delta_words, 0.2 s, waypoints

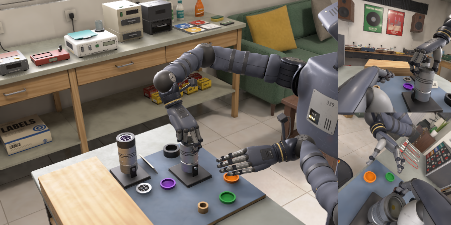R 34 679 1057, 0 100 1, 56 1 -83, 52, tips 14 13 124, 24 81 125, 6 80 125, -10 40 63, -21 39 57. L 165 706 994, -72 57 39, 67 41 62, 96, tips 15 12 123, 21 -106 124, 4 -106 125, -13 -107 122, -28 -104 102. Camera 814, -2 47 88, 100 5 0

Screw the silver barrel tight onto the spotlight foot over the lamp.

R right 2 up 1 tipnear 1 cw 43 close 15t503526495i498484498m500485497r500500496l500500497 L right 1
